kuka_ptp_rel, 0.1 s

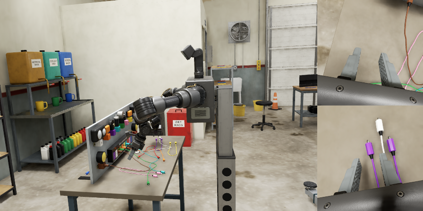R joints 71 49 -110 85 -75 -41 36, 468 -558 865, 9 -60 -80, -99 -15 0, 33. L joints 91 53 -117 129 -56 -44 -23, 478 319 984, 50 0 -87, 0 -100 0, 33. Torso joints 854. Base. Camera 23 1906 1584, 16 -97 -17, -99 -15 -5

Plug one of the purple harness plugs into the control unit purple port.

R: PTP_REL {A1 -1.00, A2 0.05, A3 -0.38, A4 -1.91, A5 3.18, A6 0.08, A7 -2.99}
R: GRIP(27.2)
L: PTP_REL {A1 -0.02, A2 0.01, A3 0.01, A4 -0.03, A5 0.04, A6 0.01, A7 -0.05}
